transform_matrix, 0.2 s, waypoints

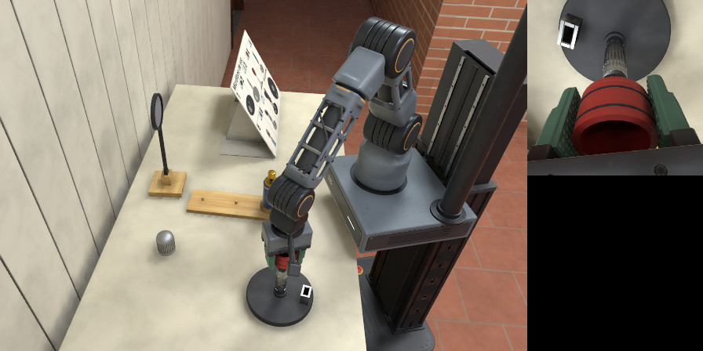R 399 247 980, 0 0 -100, 100 5 0, 54. Base. Camera 596 815 1753, -18 -73 -66, -98 21 4
matrix: -0.055 0.998 0.004 0.399 0.998 0.055 0.000 0.247 0.000 0.004 -1.000 0.980; gripper: 0.054
base: 0.000 0.000 0.000

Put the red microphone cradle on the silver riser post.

matrix: -0.055 0.998 0.004 0.399 0.999 0.055 0.000 0.246 0.000 0.004 -1.000 0.974; gripper: 0.044
